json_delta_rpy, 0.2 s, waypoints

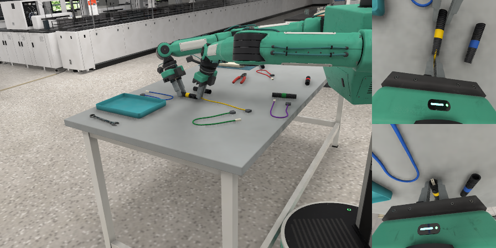R 725 -281 16, -35 25 -90, -59 -81 0, 20. L 638 -217 22, 28 -22 -93, -58 -81 2, 4. Base. Camera 594 1148 466, 8 -92 -39, -100 -6 -6

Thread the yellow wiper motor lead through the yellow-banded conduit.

{"right": {"position": {"x": -0.1, "y": 0.1, "z": -0.3}, "rotation": {"roll": -0.2, "pitch": -0.2, "yaw": 0.0}, "grip": 0.00}, "left": {"position": {"x": 0.0, "y": -0.7, "z": 0.6}, "rotation": {"roll": 0.0, "pitch": -0.1, "yaw": 0.0}, "grip": 0.00}}
